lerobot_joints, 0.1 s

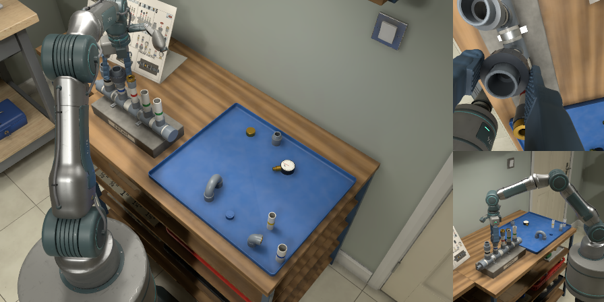R joints -38 35 78 0 67 163, 525 389 203, 0 0 -100, 82 -58 -1, 56. Torso joints 96. Base. Camera -138 -607 1209, 48 40 -78, 65 -76 1
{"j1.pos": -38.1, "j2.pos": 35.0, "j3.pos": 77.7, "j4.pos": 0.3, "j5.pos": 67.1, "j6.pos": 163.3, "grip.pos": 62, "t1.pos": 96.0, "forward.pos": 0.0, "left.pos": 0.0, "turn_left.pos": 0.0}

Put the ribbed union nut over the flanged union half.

{"j1.pos": -38.0, "j2.pos": 34.8, "j3.pos": 77.3, "j4.pos": 0.3, "j5.pos": 67.7, "j6.pos": 162.7, "grip.pos": 73, "t1.pos": 95.9, "forward.pos": 0.0, "left.pos": 0.0, "turn_left.pos": 0.0}
